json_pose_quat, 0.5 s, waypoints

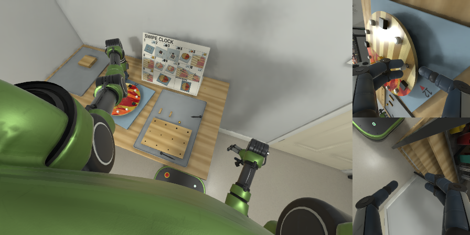R 384 -252 753, 24 35 -91, 52 74 42, 56, tips 0 -37 145, 12 36 147, -12 36 147. L 553 573 897, -61 -11 -79, 78 13 -62, 28, tips 0 23 129, 12 -22 130, -12 -22 130. Base. Camera 93 23 1604, 43 16 -89, 34 -94 0
{"right": {"position": [0.384, -0.252, 0.753], "rotation": [0.064, 0.293, 0.931, 0.208], "gripper": 0.056, "thumb": [0.000, -0.037, 0.145], "index": [0.012, 0.036, 0.147], "middle": [-0.012, 0.036, 0.147]}, "left": {"position": [0.553, 0.573, 0.897], "rotation": [0.209, -0.609, -0.723, 0.251], "gripper": 0.028, "thumb": [0.000, 0.023, 0.129], "index": [0.012, -0.022, 0.130], "middle": [-0.012, -0.022, 0.130]}, "base": [0.000, 0.000, 0.000]}

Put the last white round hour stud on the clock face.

{"right": {"position": [0.385, -0.252, 0.753]}, "left": {"position": [0.552, 0.572, 0.898], "gripper": 0.026, "thumb": [0.000, 0.023, 0.130], "index": [0.012, -0.020, 0.130], "middle": [-0.012, -0.021, 0.130]}}
